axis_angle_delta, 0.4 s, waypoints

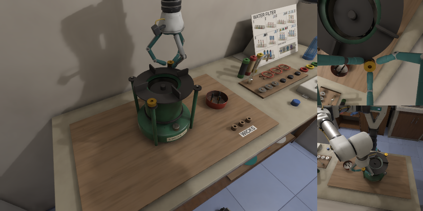R 638 -14 1002, 0 0 -100, 100 -8 0, 32, tips 0 -22 167, 19 12 167, -20 11 167. Camera 182 271 1322, 65 -32 -69, -48 -88 -5

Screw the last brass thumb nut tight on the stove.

position: 0.0 0.0 0.0; rotation: 0.00 0.00 1.00 28.6; gripper: 3.2; thumb: 0.0 0.1 -0.1; index: 0.0 0.0 0.0; middle: 0.1 0.1 0.0
